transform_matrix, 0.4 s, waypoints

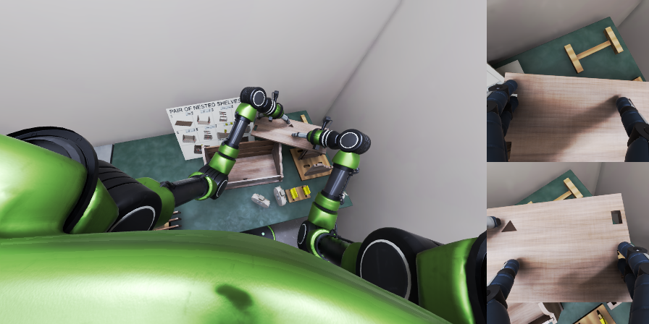R 556 -195 234, 52 2 -85, -6 -100 -6, 126, tips 0 -72 145, 12 71 147, -12 71 147. L 639 -18 232, 44 -12 -89, -12 -99 7, 126, tips 0 72 146, 12 -71 147, -12 -71 147. Base. Camera 93 13 861, 41 9 -91, 21 -98 0
right matrix: 0.852 -0.060 0.520 0.556 -0.083 -0.996 0.021 -0.195 0.517 -0.061 -0.854 0.234; gripper: 0.126; thumb: 0.000 -0.072 0.145; index: 0.012 0.071 0.147; middle: -0.012 0.071 0.147
left matrix: 0.890 -0.125 0.438 0.639 -0.081 -0.990 -0.116 -0.018 0.448 0.068 -0.892 0.232; gripper: 0.126; thumb: 0.000 0.072 0.146; index: 0.012 -0.071 0.147; middle: -0.012 -0.071 0.147
base: 0.000 0.000 0.000

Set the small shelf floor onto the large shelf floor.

right matrix: 0.852 -0.066 0.519 0.556 -0.082 -0.997 0.010 -0.199 0.517 -0.051 -0.855 0.234; middle: -0.012 0.092 0.137
left matrix: 0.890 -0.127 0.438 0.640 -0.088 -0.990 -0.108 -0.016 0.448 0.057 -0.892 0.232; thumb: 0.000 0.072 0.145; index: 0.012 -0.070 0.147; middle: -0.012 -0.092 0.137
base: -0.007 0.004 -0.007
